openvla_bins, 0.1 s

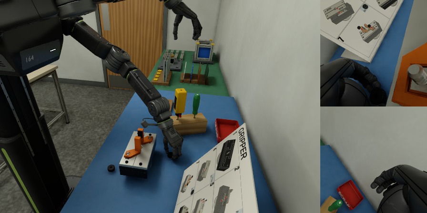R 94 -261 691, -1 86 51, 99 -5 12, 58, tips 12 4 105, 18 74 106, 3 75 106, -11 75 102, -23 77 91. L 44 195 756, -3 86 51, -65 -40 64, 25, tips 13 -20 104, 20 -57 105, 5 -58 105, -8 -34 56, -18 -33 50. Base. Camera 570, 3 -86 -51

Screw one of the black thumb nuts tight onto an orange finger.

128 128 128 128 128 128 185 128 128 128 128 128 128 128 128 128 128 128 128 128 128 128 128 128 127 128 128 128 63 128 127 128 128 127 128 128 129 128 128 128 128 128 128 128 128 128 128
